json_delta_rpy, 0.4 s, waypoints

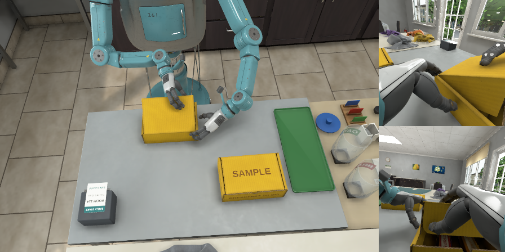R 509 70 916, 55 54 -64, 84 -30 46, 55, tips 16 10 124, 21 79 125, 5 82 125. L 589 121 849, -31 -68 -67, -91 42 0, 80, tips 15 1 124, 21 -95 125, 4 -94 125. Base. Camera 1286 115 1950, -54 -2 -84, 4 100 -5

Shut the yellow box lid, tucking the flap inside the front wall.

{"right": {"position": {"x": -8.4, "y": -1.5, "z": -20.0}, "rotation": {"roll": -0.3, "pitch": -1.8, "yaw": -2.4}, "grip": 0.46, "thumb": {"thumb_x": -0.1, "thumb_y": 1.6, "thumb_z": 0.0}, "index": {"index_x": 0.0, "index_y": 0.1, "index_z": 0.0}, "middle": {"middle_x": 0.2, "middle_y": -0.4, "middle_z": 0.0}}, "left": {"position": {"x": 0.1, "y": -0.1, "z": -0.2}, "grip": 0.82, "thumb": {"thumb_x": 0.1, "thumb_y": -0.1, "thumb_z": 0.0}, "index": {"index_x": 0.0, "index_y": 2.2, "index_z": 0.0}, "middle": {"middle_x": -0.1, "middle_y": -0.2, "middle_z": 0.0}}, "base": {"forward": 0.0, "left": -0.1, "turn_left": 0.0}}
